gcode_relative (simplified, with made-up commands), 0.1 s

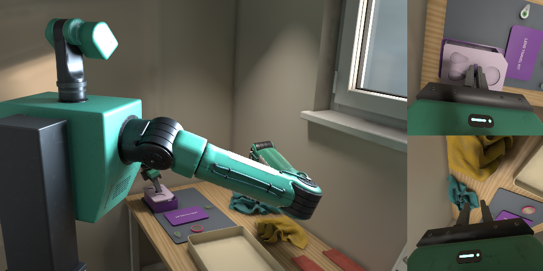R 597 -446 189, 41 8 -91, -86 37 -36, 26. L 648 22 90, 24 -24 -94, -70 -71 1, 7. Base. Camera -774 -633 812, 92 28 -28, 30 -95 2

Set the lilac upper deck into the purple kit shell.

T2 G91 G1 X4.4 Y-0.4 Z-1.6 A0.1 B-0.2 C0.0 S4.3
